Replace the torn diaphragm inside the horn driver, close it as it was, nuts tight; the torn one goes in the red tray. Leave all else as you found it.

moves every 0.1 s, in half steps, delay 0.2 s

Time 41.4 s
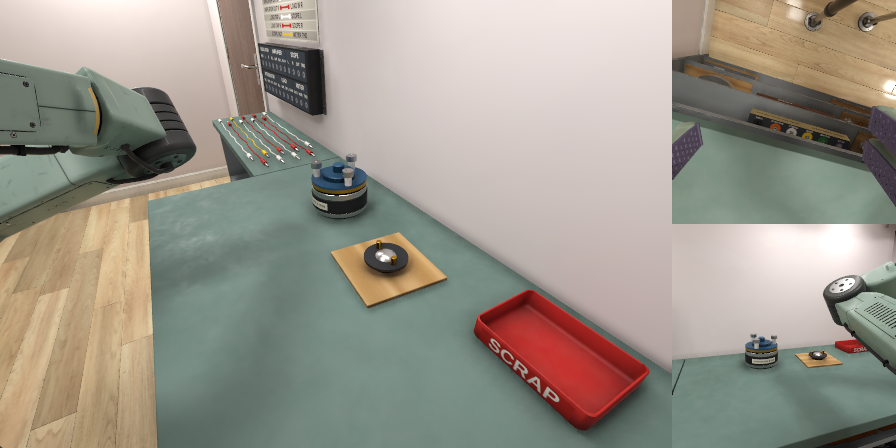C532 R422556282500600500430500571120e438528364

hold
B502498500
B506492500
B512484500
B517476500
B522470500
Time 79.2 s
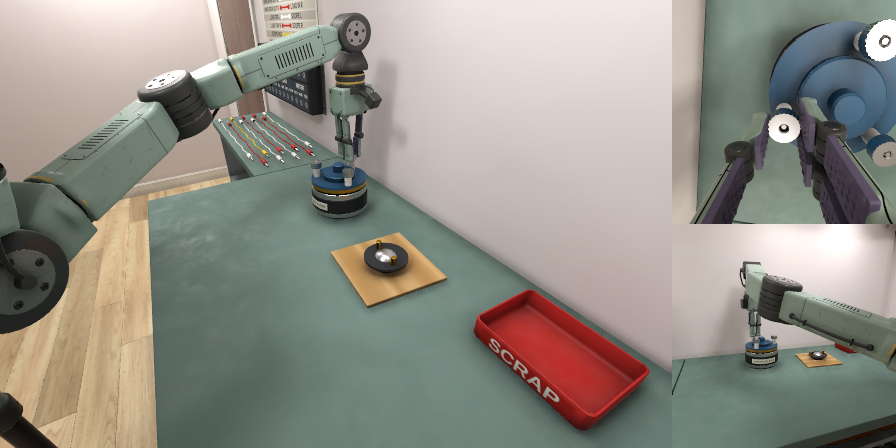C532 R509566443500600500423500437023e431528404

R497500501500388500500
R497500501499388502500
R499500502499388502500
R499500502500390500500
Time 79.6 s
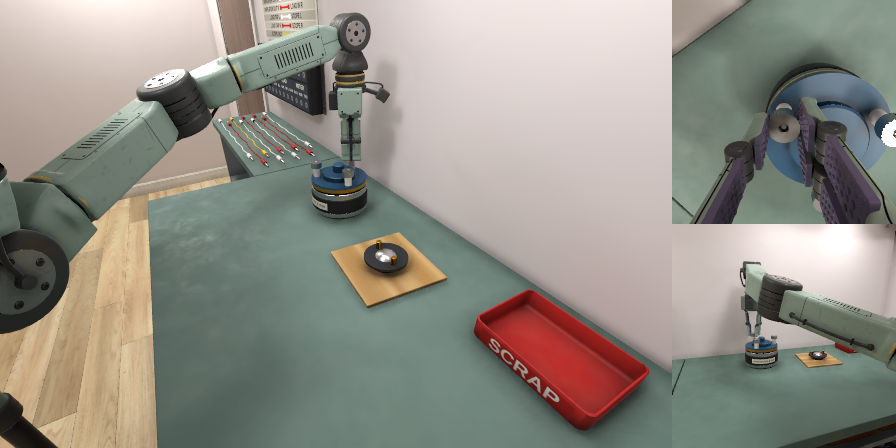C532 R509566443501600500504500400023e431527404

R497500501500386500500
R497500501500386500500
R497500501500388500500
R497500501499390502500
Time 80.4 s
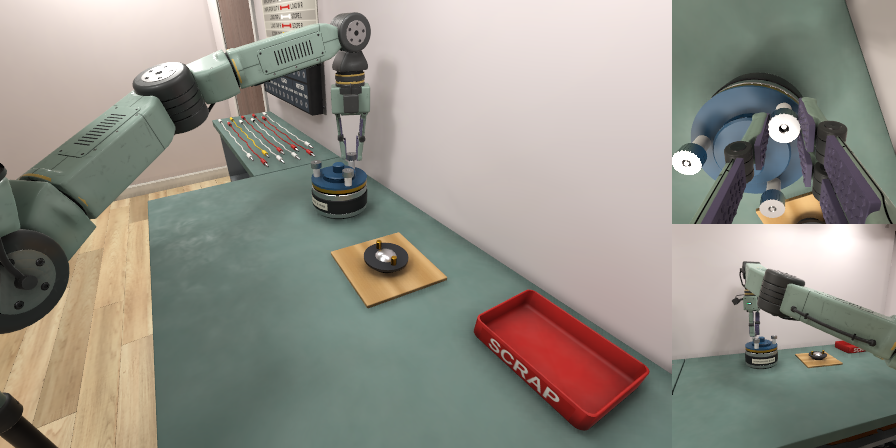C532 R509566443500600499599500511023e431524403

R499500502500388500500
R499500502500390500500
R499500502500392500500
R499498502500426500500
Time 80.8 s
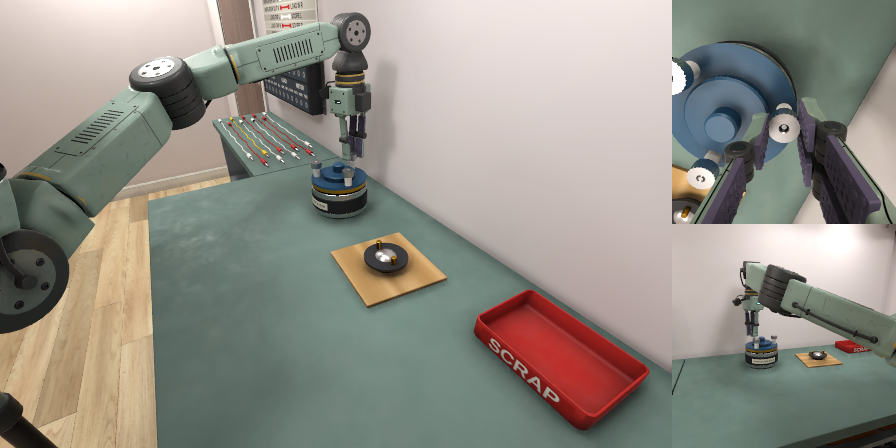C532 R509566443500600500559500581023e430522402

R499494502499470502500
hold
R499496502500500500500
hold
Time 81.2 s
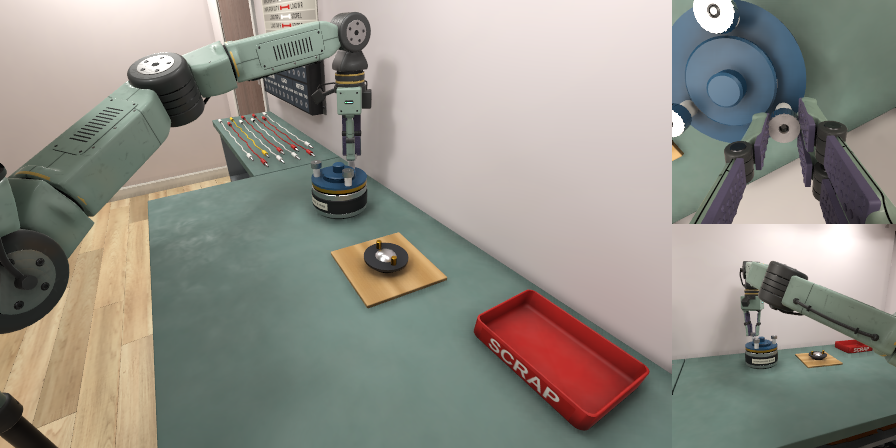C532 R509565443500600500509500600023e431521402

hold
R497478501502504501500
R491458503502514501500
R472456513500544500500
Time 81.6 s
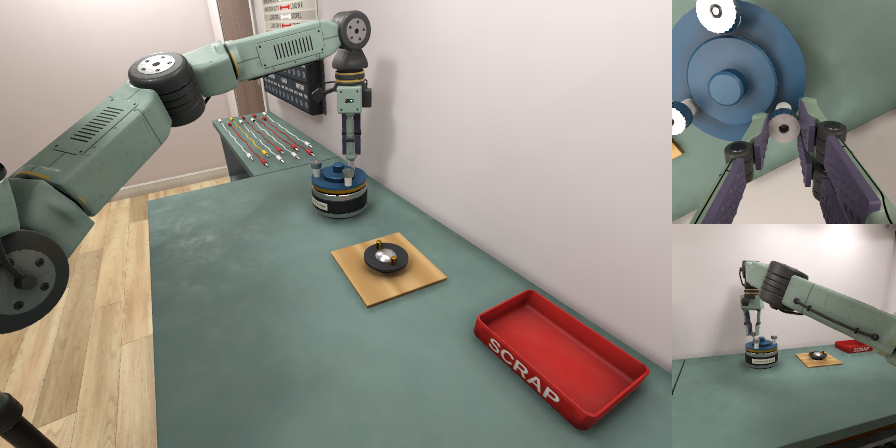C532 R509565443500600499509501600023e431521402

R459474518500572500500
R451490523500588500500
R450496522500594500500
R455502521500594500500
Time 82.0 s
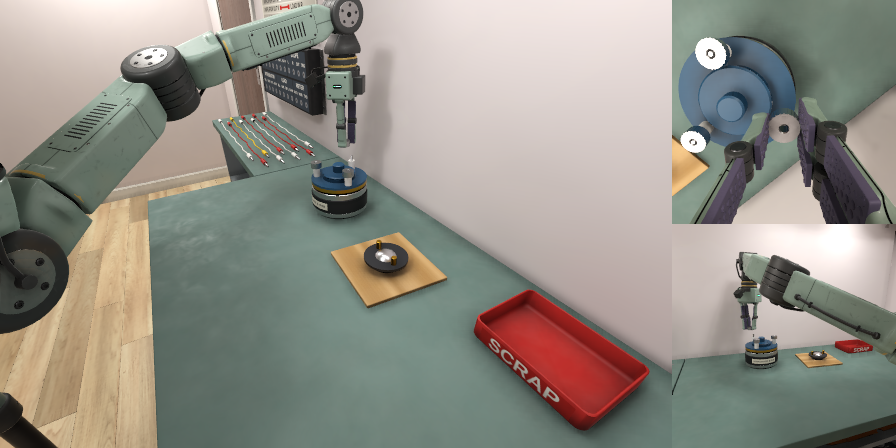C532 R504558446500600500537500593023e428518401

R455504521500598500500
R458508520499596502500
R459510518499596502500e471520512
R463516516500594500500
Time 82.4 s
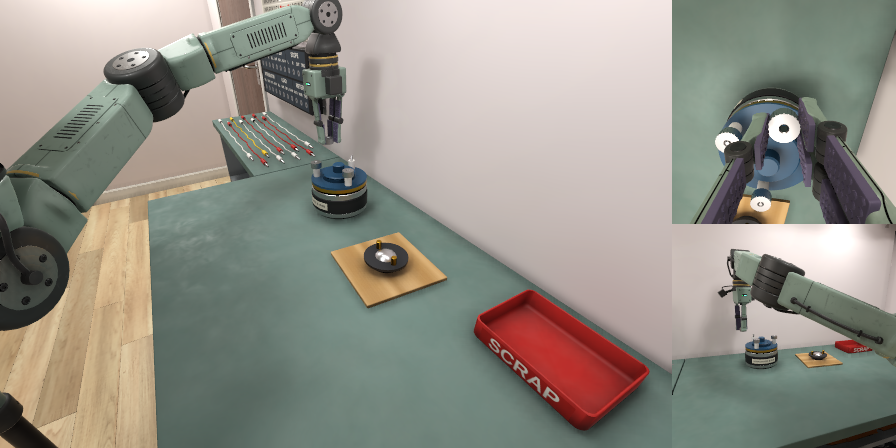C532 R495558450500600500583500555023e420519404

R463520516500596500500
R465524517500596500500
R468530515500594500500
R470540513500594500500
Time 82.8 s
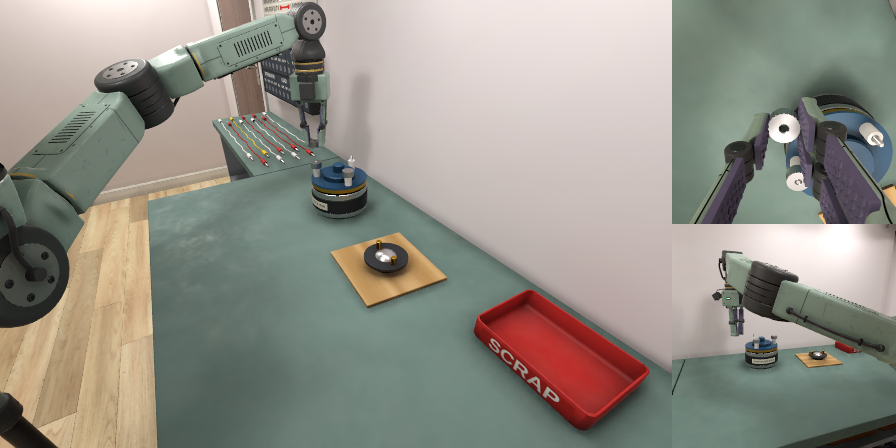C532 R486561454500600500598500479023e413523406

R473546511500592500500
R479558510500582500500
R483574508500570500500
R489588505500542500500
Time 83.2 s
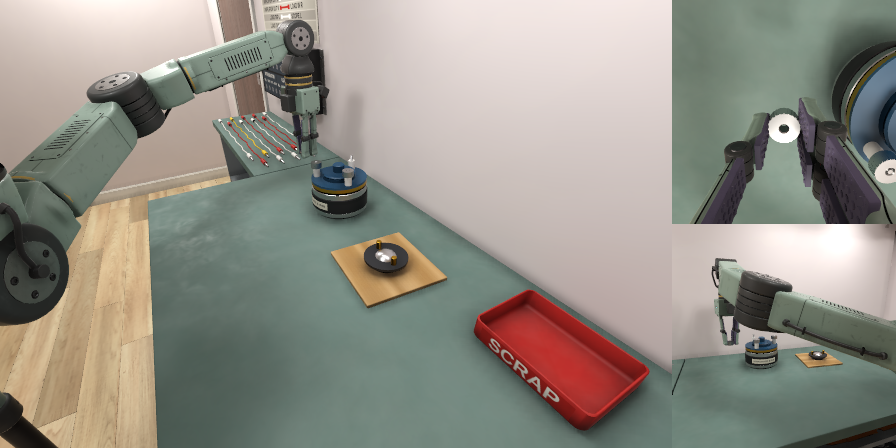C532 R479569457500600500562500422023e406529408

R496590502
R500574500
R500548500
R500524500
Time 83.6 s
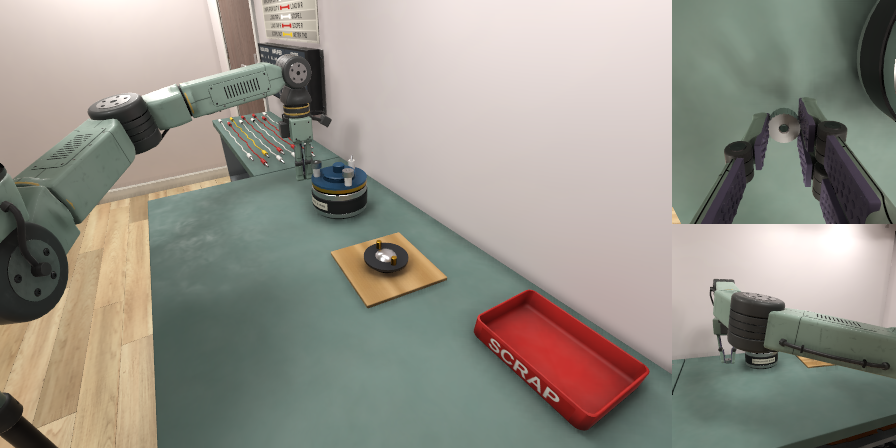C532 R477587458500600500533500406023e401538410

R500508500500500500512
hold
hold
hold
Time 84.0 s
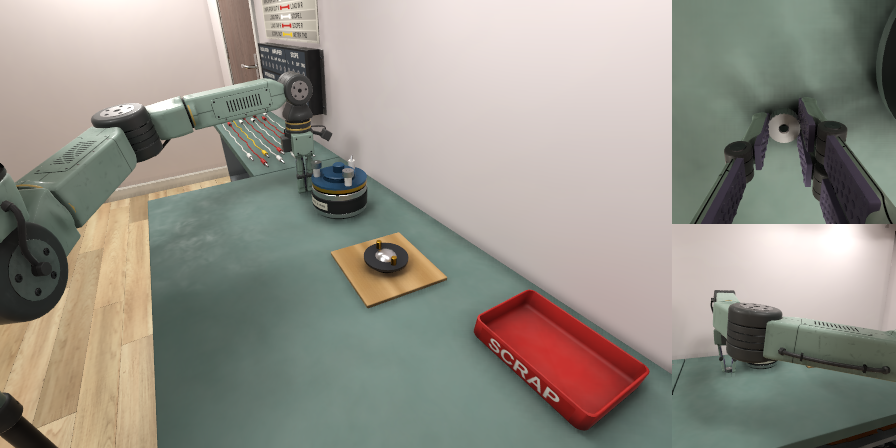C532 R477593458500600500533500406023e400541411

hold
hold
R500476500
R500448500
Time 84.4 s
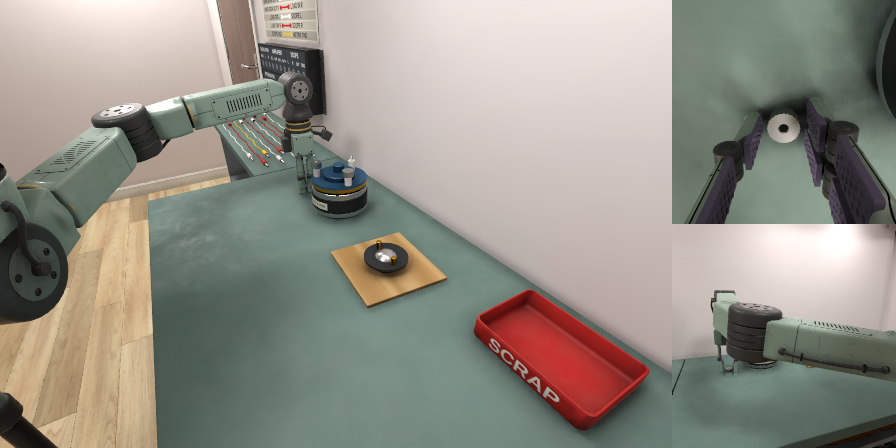C532 R477593458500600500533500406035e400541411

R501418498
R503404495500504500500
R512400486500526500500
R521412476500554500500
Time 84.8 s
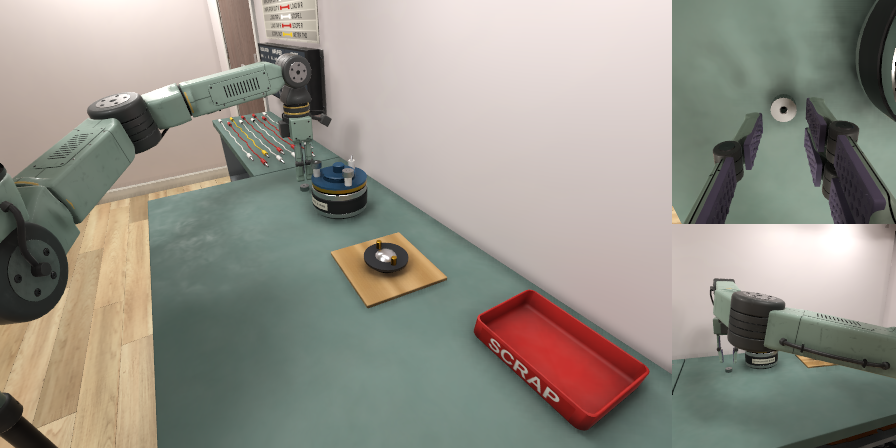C532 R477581458500600500533500406035e401536410

R525432469500576500500
R529448464500590500500
R531464461499596502500
R532476459499596502500
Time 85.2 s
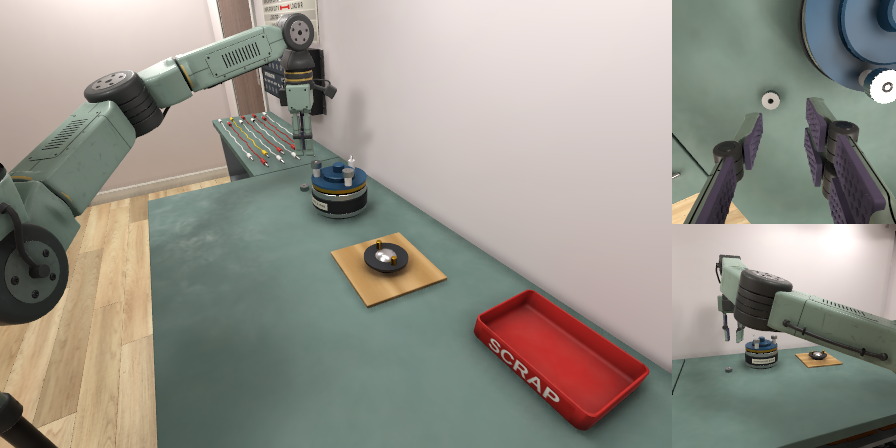C532 R481563452500600500490500401035e406527408

R535484458500598500500
R532490459500596500500e513486494
R533496457500596500500e515486496
R533496457500598500500
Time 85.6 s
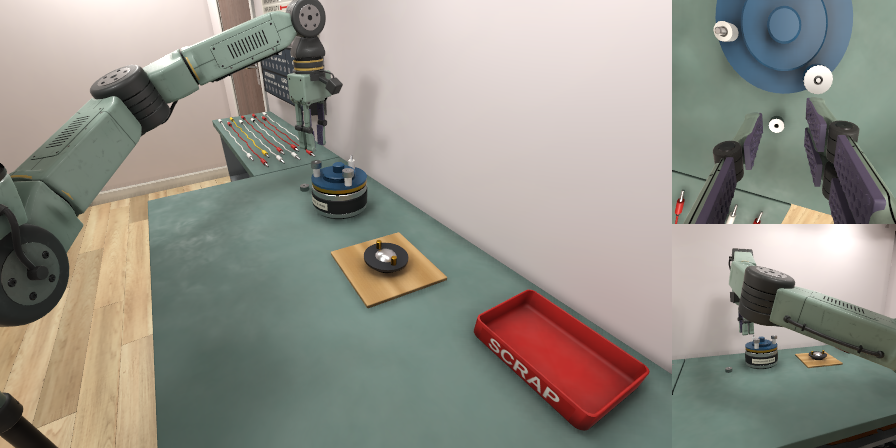C532 R488558444500600500428500431035e410525407

R532500459498596499500
R534502456498598499500
R537500455500596500500
R537498455500596500500e522486493
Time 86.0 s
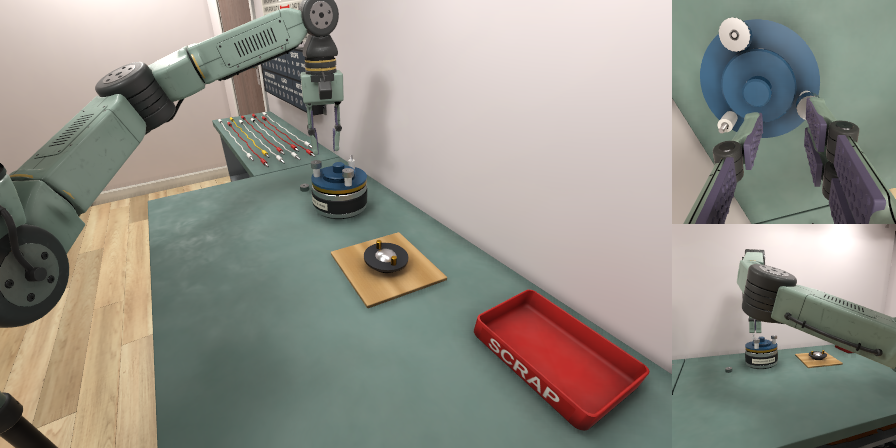C532 R494558436500600500401500488035e413524407

R539504452500594500500e524486492
R536508452500584500500
R527524463500564500500
R516536479500544500500
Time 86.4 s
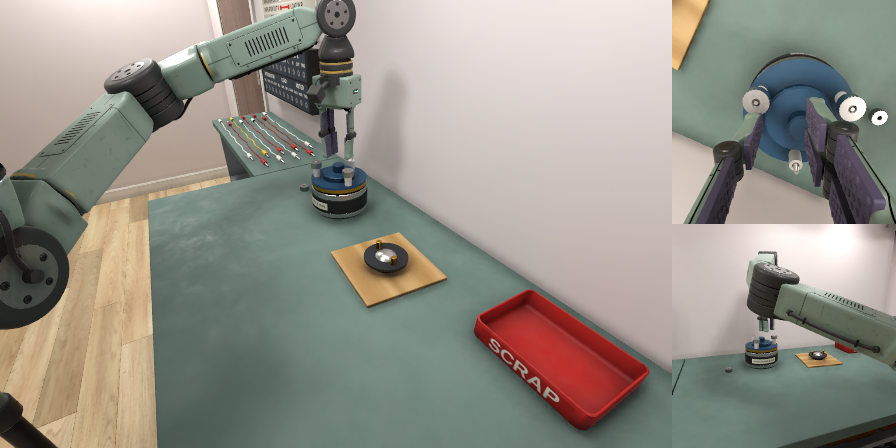C532 R503558424500600500420500561035e418523406

R506540494500520500500
R502538497
R500524500
hold
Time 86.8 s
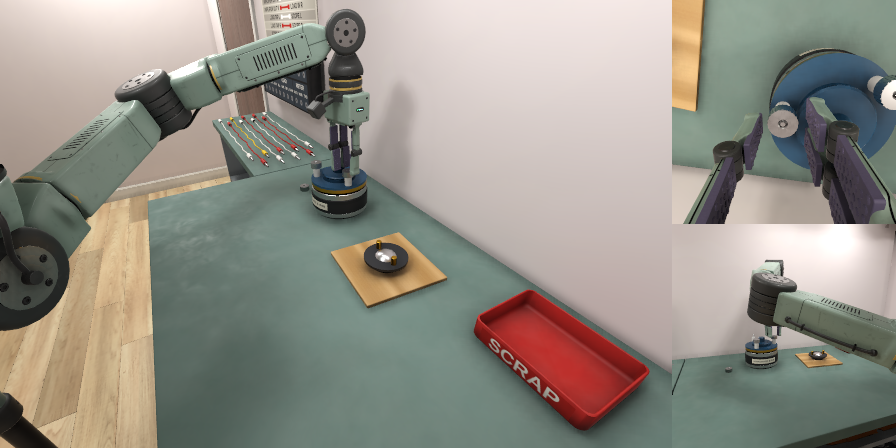C532 R506564420500600500440500580035e420527407

hold
hold
R500500500500500500477
hold
hold
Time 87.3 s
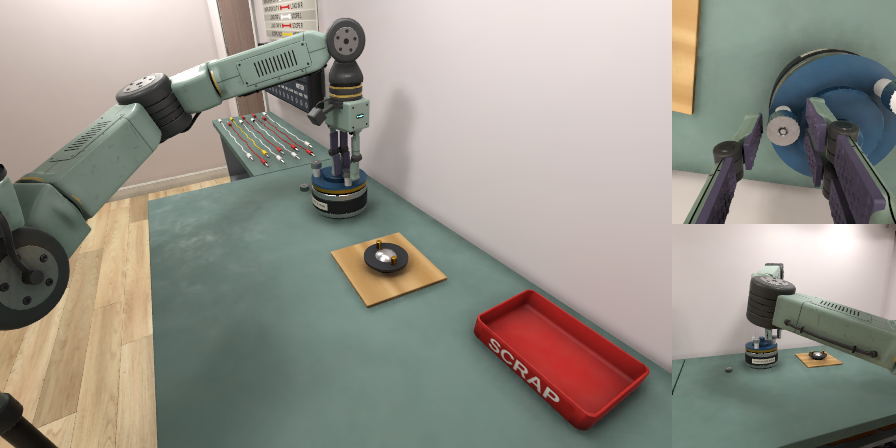C532 R506568420500600500440500580035e420529407

hold
hold
hold
R499500502500476500500
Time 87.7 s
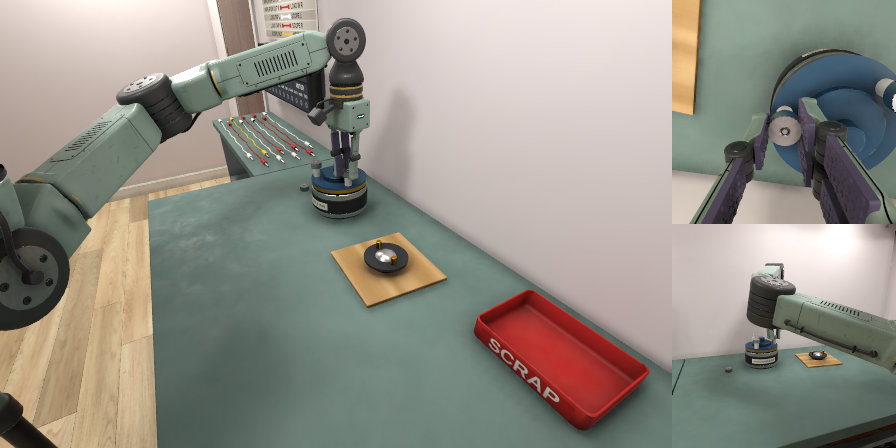C532 R506568420500600500440500580023e420529407

R499500502500434500500
R498500503500400500500
R496500502500390500500
R497498501499386502500
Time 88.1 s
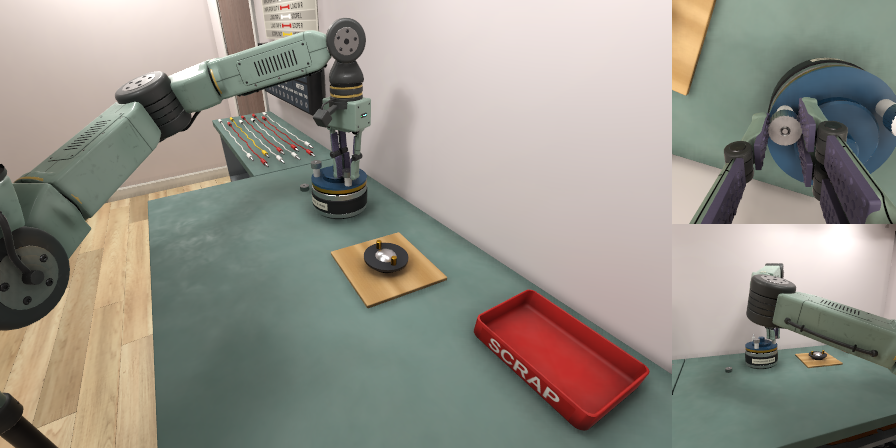C532 R507568420500600500419500559023e420528407

R498498499499388502500
R498498499500388500500
R497498501500386500500
R497500501500390500500
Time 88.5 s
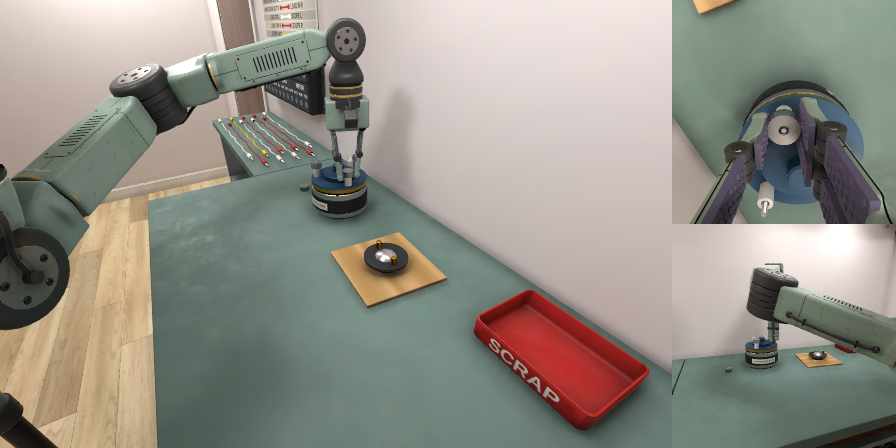C532 R506568420500600500402500481023e419525406

R498500499500392500500
R500500500499390502500
R500500500499388502500
R500500500500392500500
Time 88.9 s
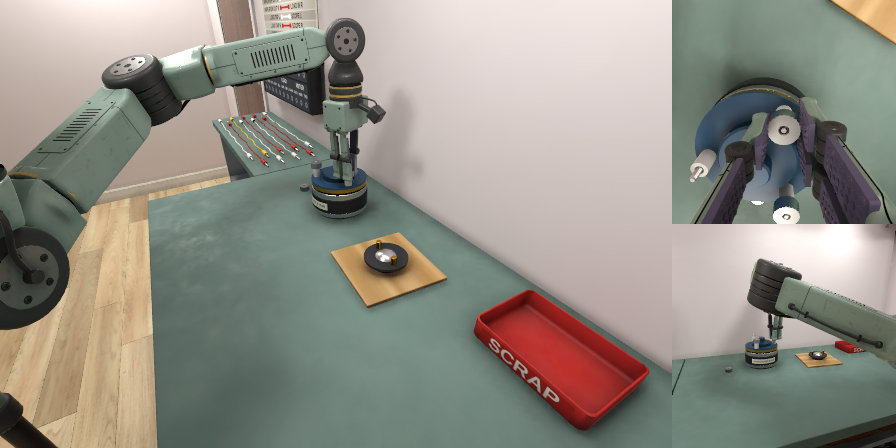C532 R506568420500600500446500416023e418521405

R499500502500392500500e498490496
R499500502500390500500e500498500
R499500502500390500500
R499500502500388500500e499504502
